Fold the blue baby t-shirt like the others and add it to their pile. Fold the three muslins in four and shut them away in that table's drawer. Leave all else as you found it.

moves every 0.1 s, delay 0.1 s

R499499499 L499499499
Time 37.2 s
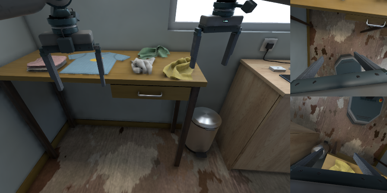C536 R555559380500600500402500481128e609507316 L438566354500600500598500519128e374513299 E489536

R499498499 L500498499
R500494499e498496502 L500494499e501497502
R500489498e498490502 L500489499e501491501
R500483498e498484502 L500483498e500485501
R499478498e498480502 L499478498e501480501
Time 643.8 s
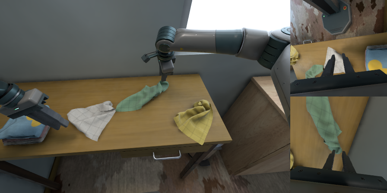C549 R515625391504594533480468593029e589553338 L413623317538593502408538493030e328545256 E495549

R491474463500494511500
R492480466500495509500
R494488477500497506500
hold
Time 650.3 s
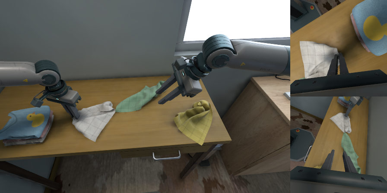C549 R506610342449585513483475595035e623559317 L409646342500600500404500527008e347546294 E495549

hold
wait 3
L501495499500501498500
L501488499501502497500
L503479499502502496500
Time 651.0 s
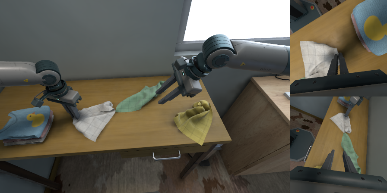C549 R506610342449585513483475595035e623559317 L409645342500600499404500527007e347545294 E495549

L504472499503503494500
L507465499503504493500
L508461499503504492500
L511459500504504491500
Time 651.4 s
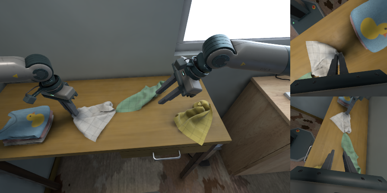C549 R506610342449585513483475595035e623559317 L411637342507600502405506530007e344543289 E495549

L512460500504505491500
L514461501504507491500
L516462501505509492500
L520462501505511492500
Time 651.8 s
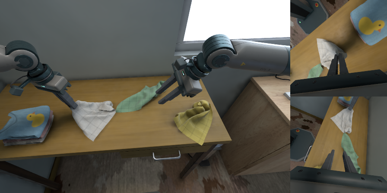C549 R506610342449585513483475595035e623559317 L415624342517598506408514536007e340540283 E495549

L523463502505511492500
L526464502505511492500
L528465503505512492500e505491504
L529466503506512492500e506491505
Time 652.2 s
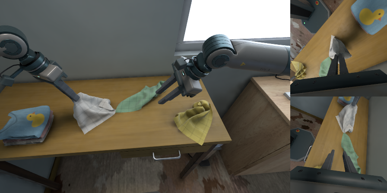C549 R506610342449585513483475595035e623559317 L422611343527596509415519548007e340538282 E495549

L529467504506512492500e506492506
L528469503506511492500e505495506
L527471503506511492500e506495507
L526473503506512493500
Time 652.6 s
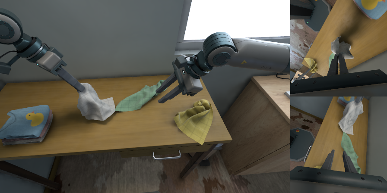C549 R506608342449585513483475595035e623558317 L431599345537592511424523561007e341533283 E495549

L524475503506512494500
L523476503507512495500
L522478503507512495500
L521481503506511495500
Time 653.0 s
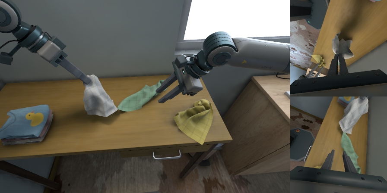C549 R506608342449585513483475595035e623558317 L440590346545588512436523573007e343531285 E495549

L518485502505510496500
L514488502505508497500
L511491500504506497500
L507494500
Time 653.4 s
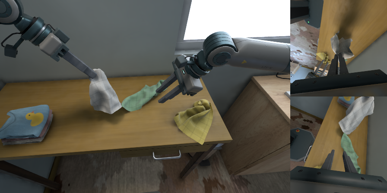C549 R506608342449585513483475595035e623558317 L446584347551585512446521582007e345531288 E495549

hold
hold
hold
hold
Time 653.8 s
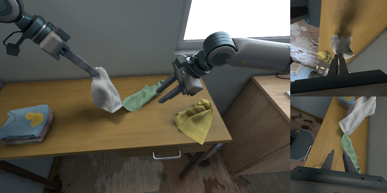C549 R506608342449585513483475595035e623558317 L448583348553584512449520584007e345532288 E495549

hold
hold
hold
hold
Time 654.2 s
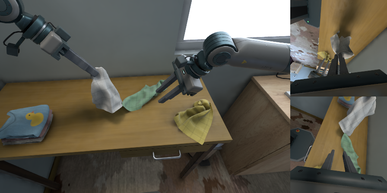C549 R506608342449585513483475595035e623558317 L448583348553584512449520583007e345532288 E495549

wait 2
R503498499 L502504497500500502500
R506497499 L504509496499501503500
R509495499 L507516494498501505500
R512494500 L509521493498500506500
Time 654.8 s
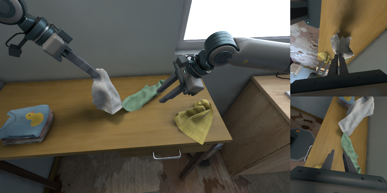C549 R507608342449585513483475595035e624558316 L449585347551585511449520584007e346531289 E495549

R514493500 L512526492498500507500
R517492500 L514529490497500508500e519496522
R518492500 L517530489497500509500
R519492500 L519530488497500509500
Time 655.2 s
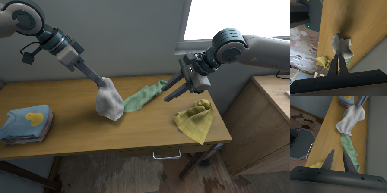C549 R512606343449585513483475595035e627557313 L453594345543590508447518583007e350531294 E495549

R519493500 L520530488498500509500
R519493501 L521530487498501509500
R519494501 L522529487498501508500
R519494501 L523529487497500508500
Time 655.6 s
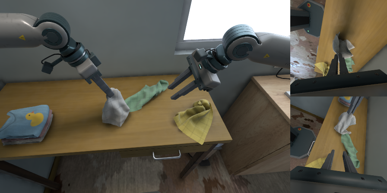C549 R518603343449585513483475595035e632556308 L459605341533594505446515583007e358530303 E495549

R519494500500500501500 L524528487497500508500
R519494500 L524528487498500509500e539499530
R519494500500500501500 L524527486498500509500e542499529
R519495501500500501500 L524527486498500509500e544500528
